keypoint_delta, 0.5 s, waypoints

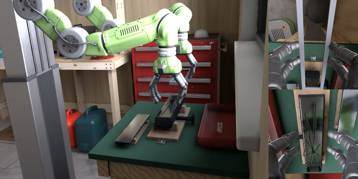R 97 303 880, 0 100 0, -94 0 33, 59, tips 18 -38 147, 18 38 147, -18 38 147, -18 -38 147. L 185 286 1135, 0 100 0, 95 0 -33, 53, tips 18 36 146, 18 -33 146, -18 -33 146, -18 36 146. Base. Camera 405, -2 29 96, 100 7 0

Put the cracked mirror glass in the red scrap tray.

R508529519492499504510500498t500505500i500495500m500495500r500505500 L500500500487500506515500496t500459483i500554469m500554469r500443470 B500500500
